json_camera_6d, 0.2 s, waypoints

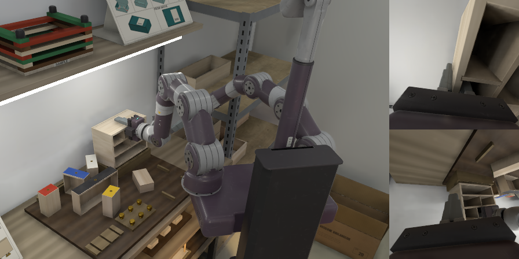R -86 -7 1706, -78 54 33, -1 51 -86, 0. L -319 -32 1613, -83 -28 48, -2 88 48, 13. Base. Camera 1042, 8 -86 -51
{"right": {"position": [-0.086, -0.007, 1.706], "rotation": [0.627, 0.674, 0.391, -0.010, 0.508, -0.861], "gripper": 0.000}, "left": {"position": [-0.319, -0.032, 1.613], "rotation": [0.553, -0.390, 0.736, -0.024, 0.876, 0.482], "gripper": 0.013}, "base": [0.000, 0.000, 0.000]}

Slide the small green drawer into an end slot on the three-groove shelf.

{"right": {"position": [-0.086, -0.007, 1.706], "rotation": [0.626, 0.674, 0.391, -0.010, 0.508, -0.861], "gripper": 0.000}, "left": {"position": [-0.316, -0.029, 1.611], "rotation": [0.553, -0.390, 0.736, -0.050, 0.867, 0.496], "gripper": 0.000}, "base": [0.000, 0.000, 0.000]}
